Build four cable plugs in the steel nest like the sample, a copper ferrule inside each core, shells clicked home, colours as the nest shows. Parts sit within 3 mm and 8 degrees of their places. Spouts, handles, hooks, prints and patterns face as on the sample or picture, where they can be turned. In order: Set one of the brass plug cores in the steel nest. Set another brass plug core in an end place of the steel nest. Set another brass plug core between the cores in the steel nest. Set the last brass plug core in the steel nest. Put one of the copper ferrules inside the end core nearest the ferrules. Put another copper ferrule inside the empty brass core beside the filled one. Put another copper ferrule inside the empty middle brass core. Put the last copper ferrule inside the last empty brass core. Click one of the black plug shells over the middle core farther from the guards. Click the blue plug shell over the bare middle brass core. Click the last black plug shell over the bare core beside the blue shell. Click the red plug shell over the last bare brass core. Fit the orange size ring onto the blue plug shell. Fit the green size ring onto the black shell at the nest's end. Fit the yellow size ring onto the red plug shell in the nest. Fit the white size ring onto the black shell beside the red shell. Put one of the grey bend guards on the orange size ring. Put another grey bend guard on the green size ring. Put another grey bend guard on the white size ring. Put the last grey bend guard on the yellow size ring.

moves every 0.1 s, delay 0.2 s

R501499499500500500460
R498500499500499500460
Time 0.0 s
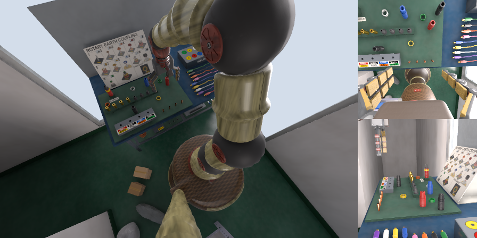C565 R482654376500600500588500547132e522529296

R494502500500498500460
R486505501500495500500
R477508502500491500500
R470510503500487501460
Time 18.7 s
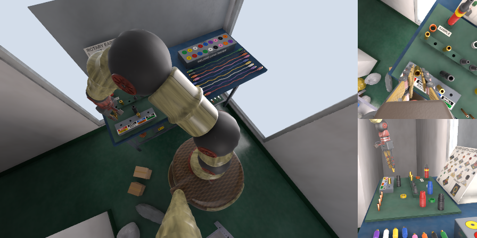C565 R404685340482598509544499590018e485544298

R502509498
R502505500
R502502499500500501500
hold
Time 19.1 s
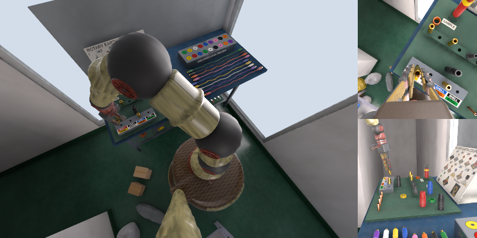C565 R406689336483598509544500590018e484545297

hold
R501498500
hold
hold
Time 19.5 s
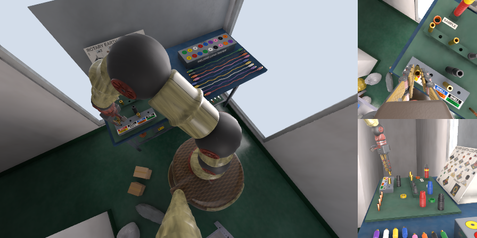C565 R406690336482598509544500590018e484546297

hold
hold
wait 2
R502505500
R502511500501500501500
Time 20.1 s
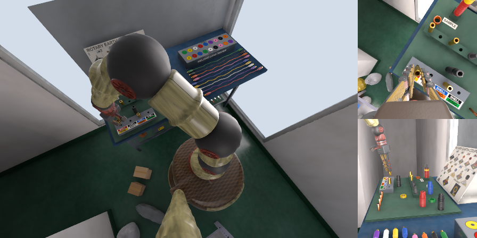C565 R406691336482598509544500590018e484546297

R502512500
R502507499
R502503499
R502501499
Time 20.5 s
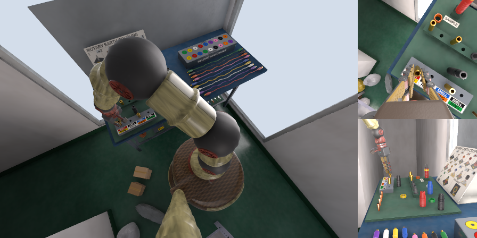C565 R407695336481598510545500590018e482548298

R502500500499500499500
R501500500498500497500
R498499501496500492500
R496499502495500489500
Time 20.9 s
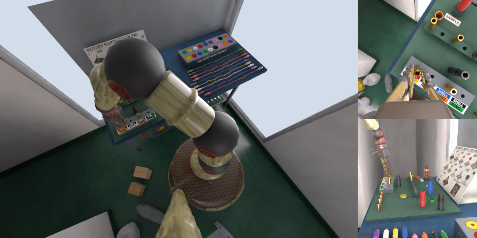C565 R407696336482598509544500590018e481548299

R496501502495500489500
R497502502496500492500
R499503501
R501505500
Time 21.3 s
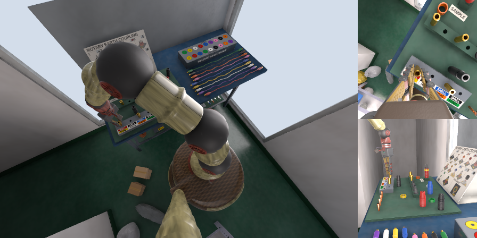C565 R405697337497600502544500590018e475552302

R502504500
R501502500
R501501500
hold
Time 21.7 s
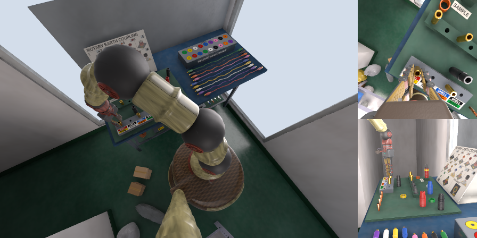C565 R405700337498600501544500590018e472555303

hold
R501498500500500500510
hold
hold
hold
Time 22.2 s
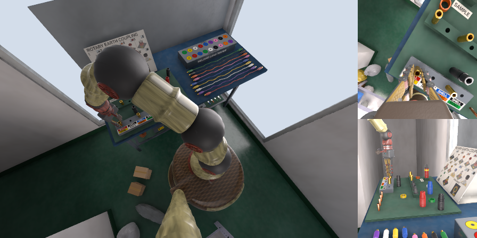C565 R405700337499600501544500590018e472555304

hold
R502498499
hold
hold
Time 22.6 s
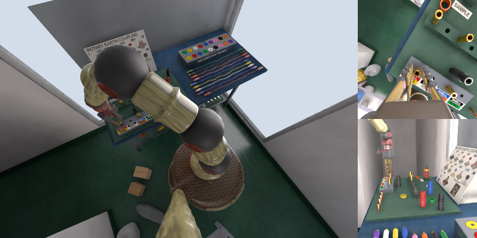C565 R405700337499600501544500590029e472555304

hold
R502495499500500500505
R502490499
R501484500
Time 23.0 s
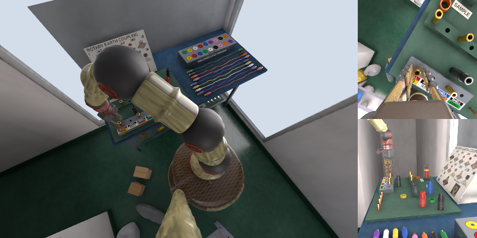C565 R405700337499600501544500590028e472555303

R500481501
R494479507500501500500
R487480515500502500500
R478486526500503500500
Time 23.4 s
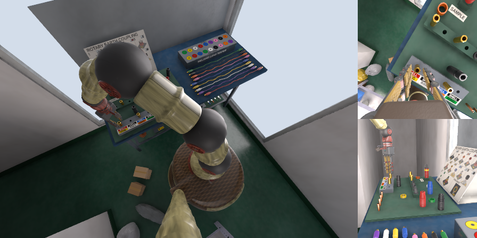C565 R404693338499600501545500589033e474552303

R472493533500503500500
R468497536500503500500
R468500536500503500500
R470502534500503500500
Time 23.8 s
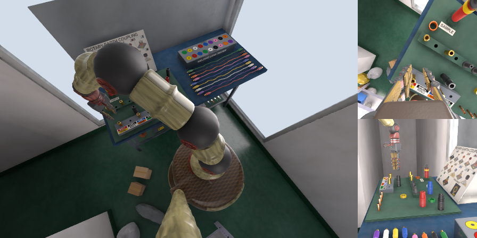C565 R394690349499600500548500588033e470556307

R473506531501503500500
R479511525
R486515518
R493518509
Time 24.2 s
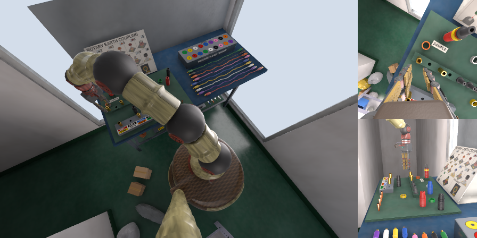C565 R382692363501600500552500585033e461568315

R498517502
R502514498
R502508499500500501500
hold
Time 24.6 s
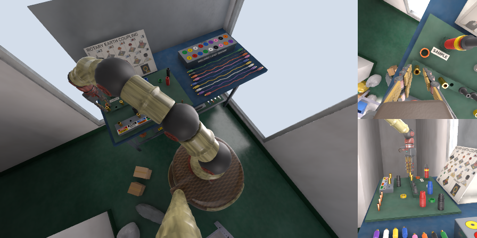C565 R379700366500600500552499585033e457576319

R501500500
hold
hold
R502498499500500500478
hold
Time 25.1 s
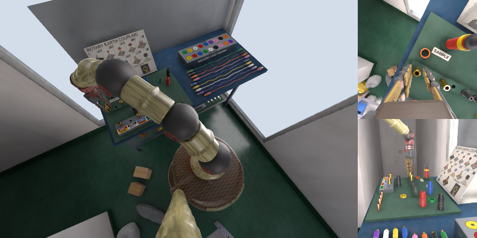C565 R378702366500600500552500585033e456577319

hold
hold
hold
hold
hold
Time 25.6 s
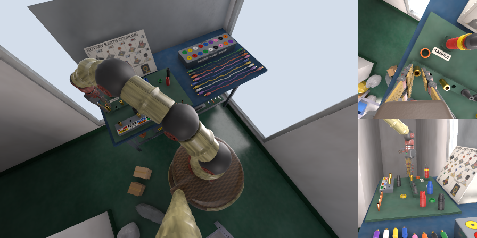C565 R379702366500600500552500585021e456577319

hold
hold
hold
R501498499500500500490
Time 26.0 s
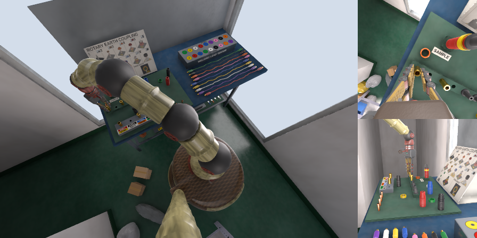C565 R379702366500600500552500585018e456577319

hold
hold
hold
hold
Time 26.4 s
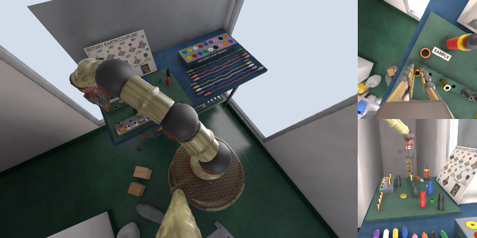C565 R379702366500600500552500585018e456577319

hold
R502494500
R502490500
R501485500
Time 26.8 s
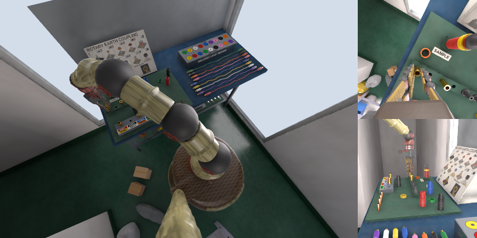C565 R379702366500600500552500585018e456577319

R502481499
R507475496501500501500
R513472493501500502500
R524471487502500503500
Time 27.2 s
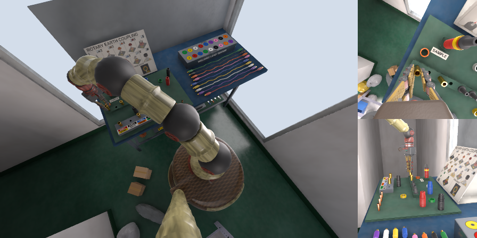C565 R379696366500600500552500585018e458575318

R534473483502500504500
R540476479503500505500
R542480478503501505500
R543484477503501505500
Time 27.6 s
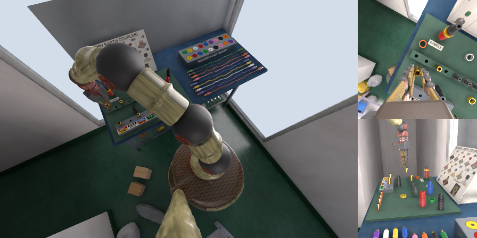C565 R389686360494600504552500585018e468561312

R544487477503501505500
R544491478503500504500
R543497478502500503500
R536506481501500502500
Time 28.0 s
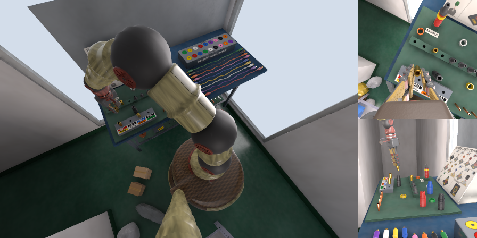C565 R407680351486599509553500585018e484546303

R527513486
R517517492
R508517496
R504514498
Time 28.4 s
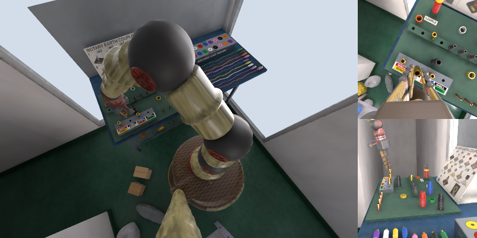C565 R420685344483598511553500585018e493541298

R502509499
R502504499
R502502500
hold
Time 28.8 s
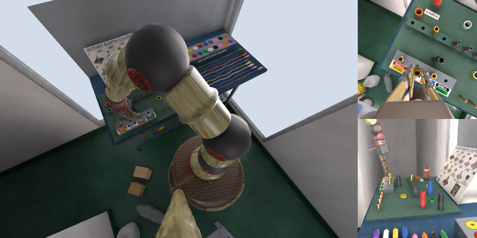C565 R421690343483598511553500585018e492543299

R501499500
hold
hold
hold
hold
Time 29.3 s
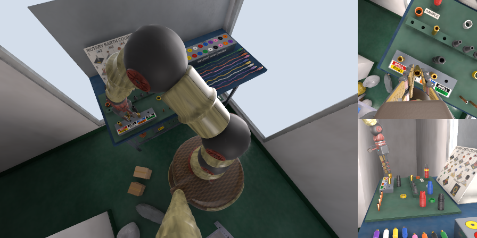C565 R421691344483598511553500585018e491543299

hold
R502505499500500501500
R502512499501500501500
R502513499
R501507500
R502502500
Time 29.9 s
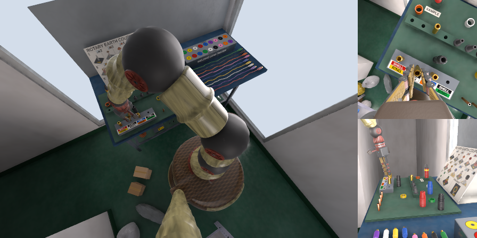C565 R421695343483598512553499585018e489545300

R502501500
R502500499499500499500
R501499499498500497500
R499499501496500493500
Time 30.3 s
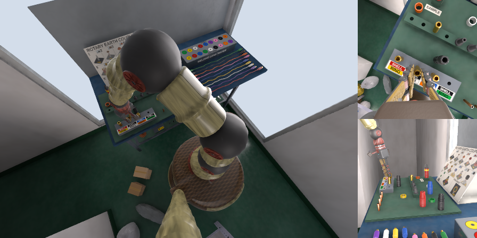C565 R421696343483598512553499585018e489546301

R497500502494500490500
R496501503494500490500
R497502502495500493500
R499503501
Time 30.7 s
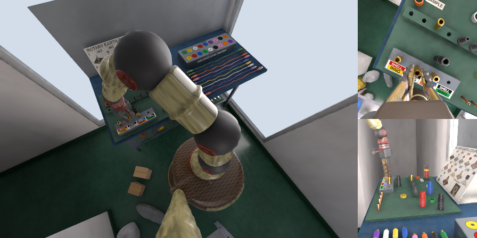C565 R420697344496600503553499585018e482549305

R501505500500501499500
R502504500
R501503500500500500500
hold
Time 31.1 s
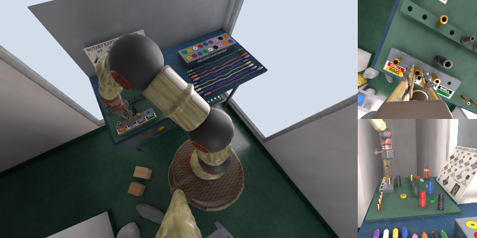C565 R419699344499600501554499584018e480551306

hold
hold
R501499499500500501510
hold
R501499499500500500500
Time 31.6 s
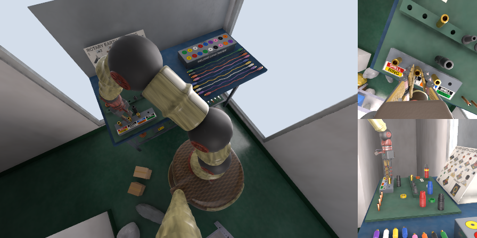C565 R419700345499600501553500585018e479552307

Re494499503
hold
R502498500
hold
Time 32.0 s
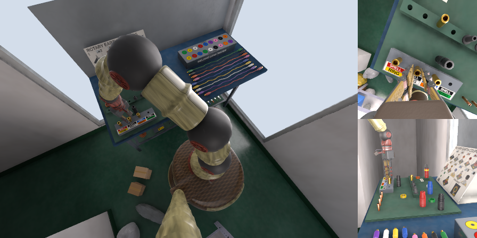C565 R419700345499600501553500585025e479552307

hold
hold
hold
R501494500500500500505
R501489499
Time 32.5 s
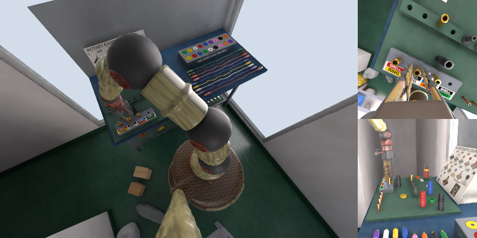C565 R419700345499600501553500585028e479552307

R501484499
R501481500
R498476507500501500500
R493475515500502500500
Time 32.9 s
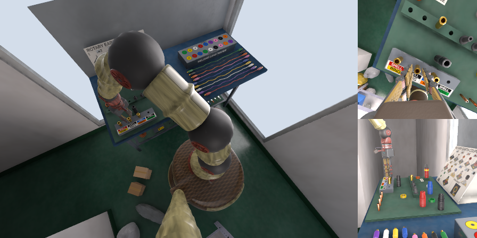C565 R419695345499600501553500585033e481549305

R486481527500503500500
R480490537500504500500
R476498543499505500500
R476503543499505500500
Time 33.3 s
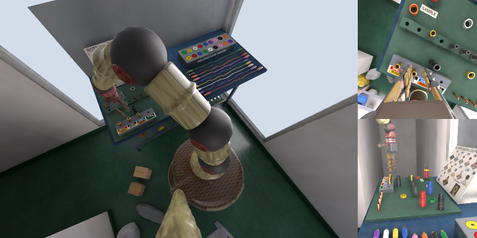C565 R414688353499600501556500583033e481549307

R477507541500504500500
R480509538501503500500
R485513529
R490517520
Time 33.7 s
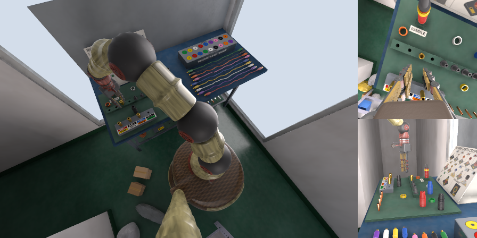C565 R404690371500600499561500579033e474558317

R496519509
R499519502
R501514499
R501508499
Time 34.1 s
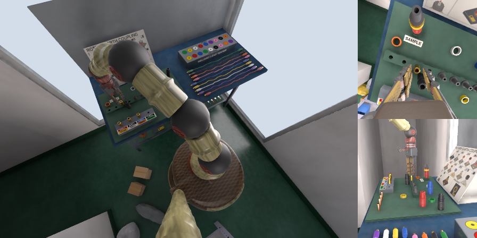C565 R400698378500600500562500578033e469567324

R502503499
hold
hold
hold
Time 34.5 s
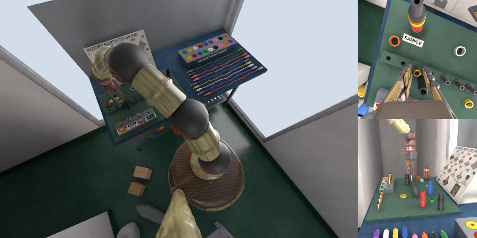C565 R400702378500600500562500578033e467570325

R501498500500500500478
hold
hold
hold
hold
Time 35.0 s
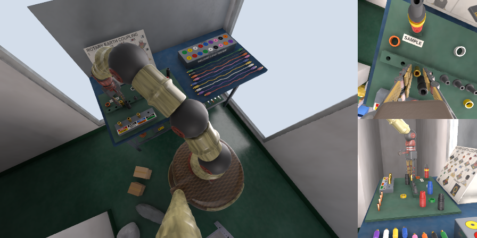C565 R400702378500600500562500579033e467570325

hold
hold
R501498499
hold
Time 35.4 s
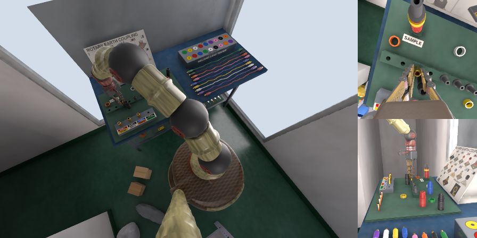C565 R400702378500600500562500579019e467570325

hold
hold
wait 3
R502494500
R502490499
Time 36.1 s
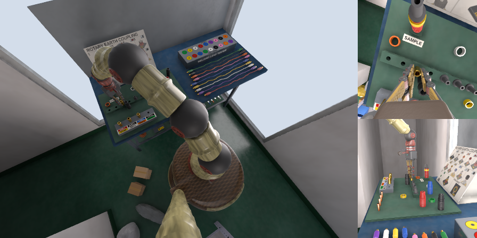C565 R400702378500600500562500579018e467570325

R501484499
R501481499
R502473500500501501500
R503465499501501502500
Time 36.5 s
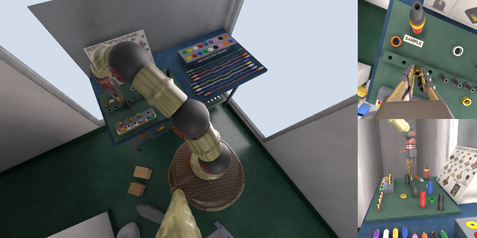C565 R400698378500600500562500578018e468568324

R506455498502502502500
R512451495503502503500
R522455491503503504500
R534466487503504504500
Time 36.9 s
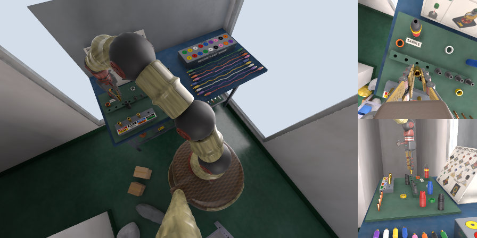C565 R401683377497600503564500577018e473560320

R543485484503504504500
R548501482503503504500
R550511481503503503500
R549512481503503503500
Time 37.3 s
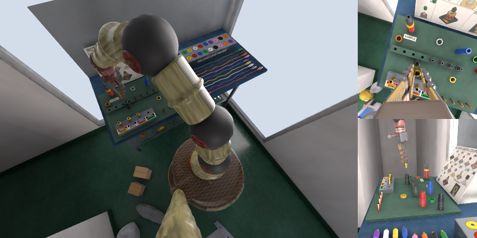C565 R415673372490599508567500574018e487546311

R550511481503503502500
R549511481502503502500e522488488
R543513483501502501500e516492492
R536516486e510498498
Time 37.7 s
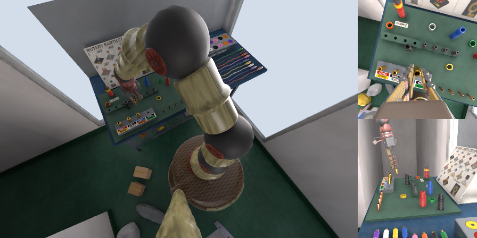C565 R435679364486598513570500571018e500539303

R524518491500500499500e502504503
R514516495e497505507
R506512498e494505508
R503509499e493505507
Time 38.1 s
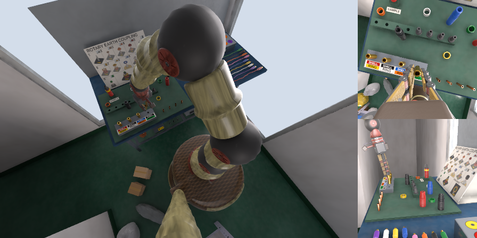C565 R448686359486598514571500570018e505538301

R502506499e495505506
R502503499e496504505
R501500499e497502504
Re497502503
